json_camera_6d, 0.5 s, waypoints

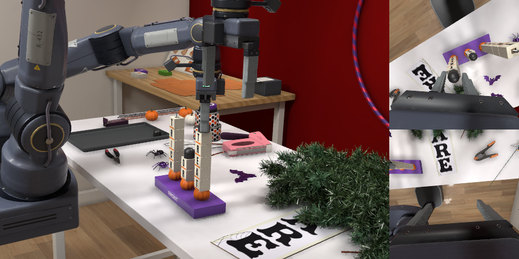R 59 -81 973, -3 96 27, 54 25 -80, 110. L 24 -12 1303, -3 96 27, 1 -27 96, 38. Base. Camera 571, 3 -96 -27
{"right": {"position": [0.059, -0.081, 0.973], "rotation": [0.841, -0.125, 0.527, 0.541, 0.245, -0.805], "gripper": 0.110}, "left": {"position": [0.024, -0.012, 1.303], "rotation": [-0.999, -0.033, 0.002, 0.011, -0.275, 0.962], "gripper": 0.038}, "base": [0.000, 0.000, 0.000]}

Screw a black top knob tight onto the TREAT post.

{"right": {"position": [0.059, -0.081, 0.973], "rotation": [0.841, -0.125, 0.527, 0.541, 0.245, -0.805], "gripper": 0.110}, "left": {"position": [0.024, -0.012, 1.303], "rotation": [-0.512, 0.220, -0.830, -0.859, -0.164, 0.486], "gripper": 0.038}, "base": [0.000, 0.000, 0.000]}
